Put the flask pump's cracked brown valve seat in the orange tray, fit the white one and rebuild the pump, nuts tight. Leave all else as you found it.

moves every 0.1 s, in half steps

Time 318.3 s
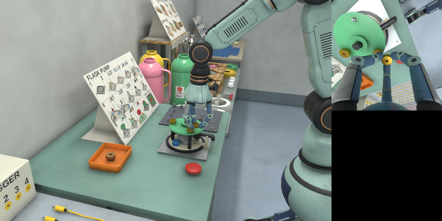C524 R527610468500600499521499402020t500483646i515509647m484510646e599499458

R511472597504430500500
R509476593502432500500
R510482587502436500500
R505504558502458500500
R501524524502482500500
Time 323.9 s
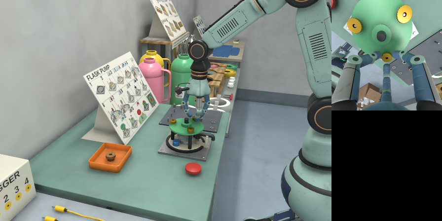C524 R530614494500600500485500599029t500477647i520511647m480511646e595501464

R500500500500382500500
R500500500502382498500
R500500500502382498500
R500500500500384500500
R500500500500382500500
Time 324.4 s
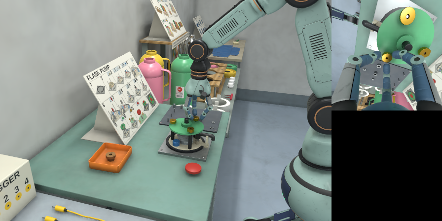C524 R530614494500600500405500531029t500477647i520511647m480511646e595501464

R500500500500380498500
R500500500500384498500
R500500500500384500500
R500500500502382500500
R500500500502382500500
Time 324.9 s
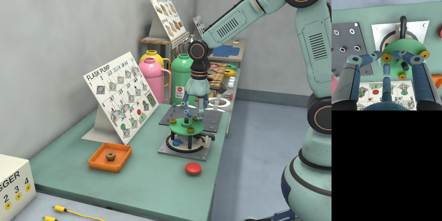C524 R530614494500600500431500428029t500477647i520511647m480511646e595501464

R500502500500382498500
R500504500500382498500
R500506500500382500500
R500506500500382500500t500506500i495498500m504498500
R500506500502382500500
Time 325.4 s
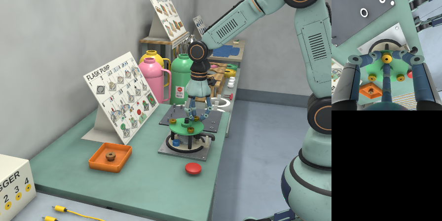C524 R530615494500600500534500406027t500479647i519511647m481511646e594502464

R500506500502398500500t500506500i495497500m504498501
R500504500500482500500t500501499i498498500m501500500
R500502500500570500500t500506497i495496497m506497497
R500502500500610500500t500510495i489494494m511493494
R500500498500618502500t500513494i485493492m514490492
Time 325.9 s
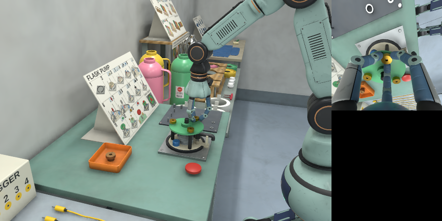C524 R530616494500600500529500404021t500482647i516508647m484511647e593502464

R500500500500618502500
R500500500498616500500i486495493
R498500500498618500500m513489492
R498500500500618500500
R500500500500618502500
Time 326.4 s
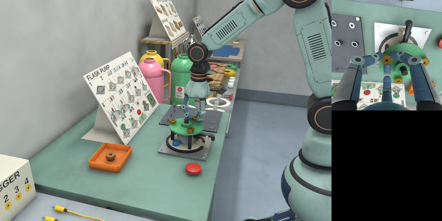C524 R530616494500600500427500432020t500483646i516508646m484510646e593502464

R500500500500618502500
R500500500498620500500
R500500502498618500500t500511495i485495493m512489492
R500500502500618500500
R500500500500616502500
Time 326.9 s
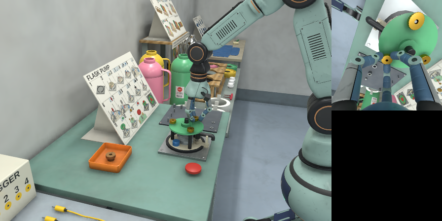C524 R530616494500600500406500535020t500483646i516508646m484510646e593502464

R500500500500618502500
R502498502500620500500
R502500502500616500500
R502500500500618502500
R502498500500618502500i485496493
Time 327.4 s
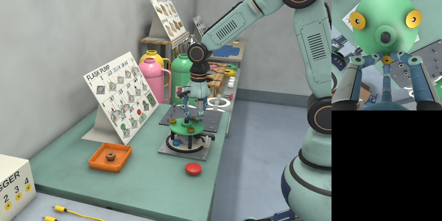C524 R530616494500600500490500600020t500483646i516509646m483510646e593502464

R502500500498618500500
R502500500498618500500
R502500500500618500500
R502500500500618500500
R502500500500618500500t500508497i489496495m510492495
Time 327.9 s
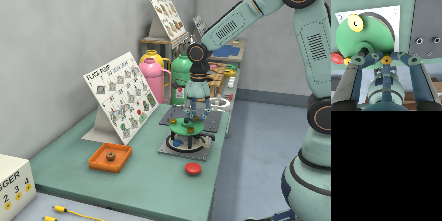C524 R530616494500600500585500553020t500483646i515509646m483509646e593502464

R502500498500620500500t500503499i496499499m503497499
R502500498500612500500t500499500i501501500m499500500
R502500498500568500500t500497500i503502500m497501500
Rt500497500m497501500
R500500500500504500500
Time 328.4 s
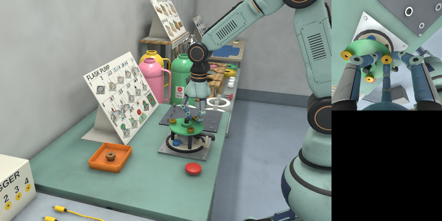C524 R530616494500600500598500480026t500479647i518511647m481511646e593502464

Ri501501500m500500499
Rt500499500i501501500m501500500
R500500500500490500500m500501500
R500496500500450500500i501500500
R500494500500406500500
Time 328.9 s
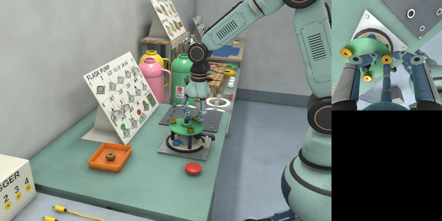C524 R530616494500600500600500496029t500478647i519512647m480511646e594502464

R500492500500386500500
R500494500500384500500
R500496500500382500500
R500496500502382500500
R500498500502380500500
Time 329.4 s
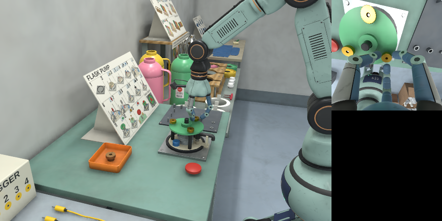C524 R530614494500600500550500587029t500478647i520511647m480512646e594501464

R500500500500380498500
R500500500500384498500
R500500500500382500500
R500500500500382500500
R500500500500382498500
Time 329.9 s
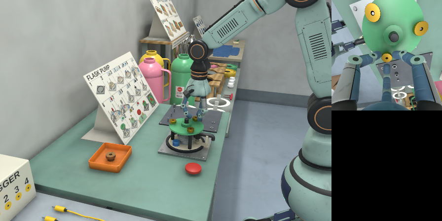C524 R530614494500600500443500582029t500478647i520511647m480512646e594501464

R500500500500384498500
R500500500500384500500
R500500500500384500500
R500500500502382500500
R500500500502382500500
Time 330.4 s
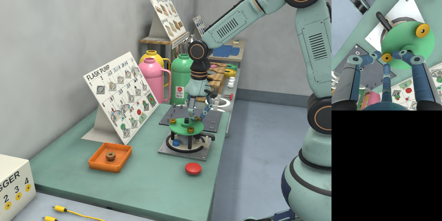C524 R530614494500600500401500486029t500478647i520511647m480512646e594501464

R500500500500380498500
R500500500500380498500
R500500500500384500500
R500502500502384500500
R500504500502380500500
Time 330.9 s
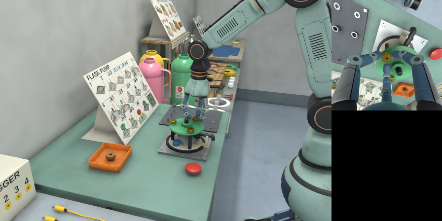C524 R530614494500600500468500405029t500478647i520511647m480512646e594501464

R500506500500380498500
R500506500500384498500t500506499i496498500m504497500
R500506500500382500500
R500506500500398500500t500506500i496498500m504498500
R500504500500480500500t500499500i495497500m500501500
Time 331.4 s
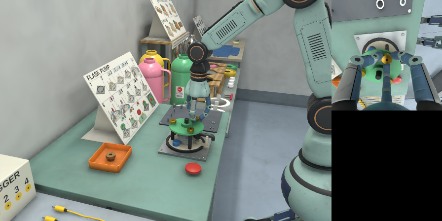C524 R530616494500600500568500427023t500482647i517510647m482510647e593502464

R500502500500570500500t500502499i498498499m503499499
R500500500500610502500t500506497i493496496m508495496
R500500500500618502500t500511495i488495493m513491493
R500500500500618500500t500512495i485494493m514490493
R500500500500618500500m513490493
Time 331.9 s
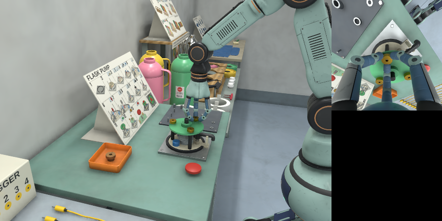C524 R530616494500600500486500401020t500483646i516508646m484510646e593502464

R500500500500620500500
R500500500498618500500i486494493
R498500500498616502500t500510495m513490493
R498500500500618502500
R500500500500618500500
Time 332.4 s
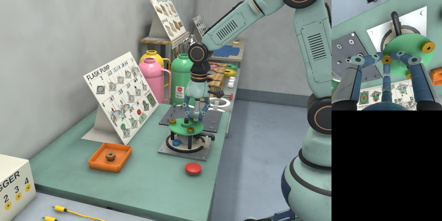C524 R530616494500600500405500469020t500483646i516509646m483510646e593502464

R500500500500618500500
R500500502500618500500
R500500502498618502500
R500500500498618502500
R502500500500618500500
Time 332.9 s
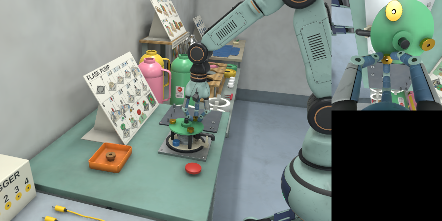C524 R530616494500600500431500572020t500483646i516509646m483509646e593502464

R502500500500618500500
R502500500500618502500
R502500502500618502500
R502500500498618500500
R502500500498616500500
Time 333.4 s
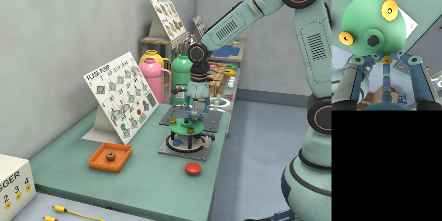C524 R530616494500600500524500597020t500482646i516509646m484509646e593502464

R502500500500618500500i486495493m512490493
R502500500500618500500
R502500500500618502500t500508496i489496495m509493495
R502500498500618502500t500503499i496498499m503498499
R502498498500604500500t500499500i501500500m500501500
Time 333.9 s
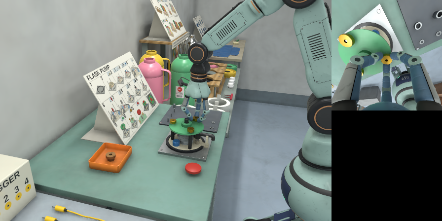C524 R530616494499600500599500511021t500482646i516509646m483509646e593502464

R500496498500520498500t500497500i503502500m498502500
R500494500500432500500m497502500
R500494500500390500500
R500494500500380500500t500499500i502501500
R500494500500380500500t500499500
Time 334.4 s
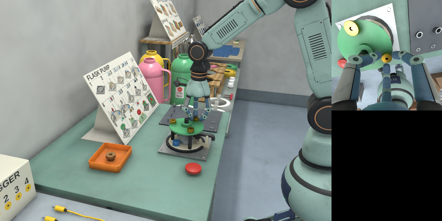C524 R530615494500600500582500558028t500479646i519511646m480511647e594502464

R500496500502384500500t500499500
R500498500502382500500t500499500
R500500500500382498500
R500500500500382498500
R500500500500384500500
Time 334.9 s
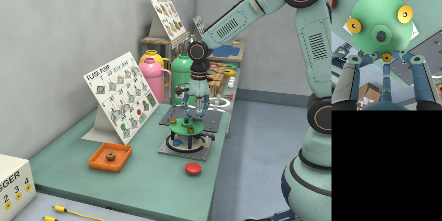C524 R530614494500600500485500599030t500477646i520511647m480511647e594501464

R500500500500384500500
R500500500500380498500
R500500500502382498500
R500500500500382500500
R500500500500382500500
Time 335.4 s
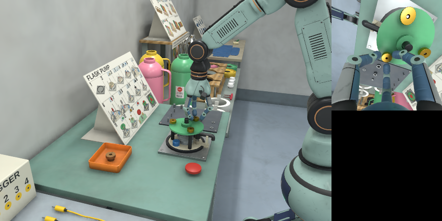C524 R530614494500600500405500530030t500477646i520511647m480511647e594501464

R500500500500382500500
R500500500502382498500
R500500500502384498500
R500500500500382500500
R500502500500382500500
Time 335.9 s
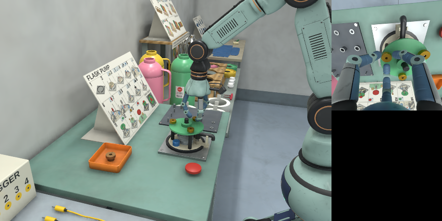C524 R530614494500600500431500428030t500477646i520511647m480511647e594501464

R500502500500382498500
R500504500502384498500
R500506500502380500500
R500506500500382500500t500505500i496498500m505498500
R500506500500382500500
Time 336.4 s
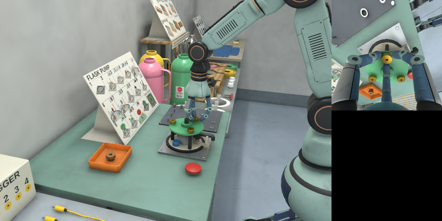C524 R530616494500600500534500406028t500478646i519511647m481510647e594502464

R500506500500390500500t500505500i496498500m500501500
R500502500500432500500i495498500
Rt500502499i497498499m504498498
R500500500500496500500t500506497i493496496m511494496
hold
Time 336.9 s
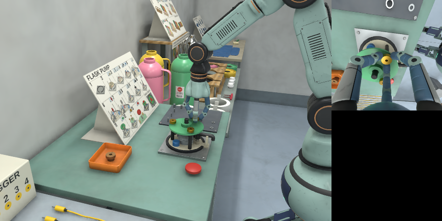C524 R530616494500600500577500436023t500481647i516510647m482511647e593502464

Rt500507497i493495496m511494496
R500500500500508500500t500508497i492495496m511493495
R500500500500550500500
R500500500500594500500
R500500500500612500500i490496495m511492494
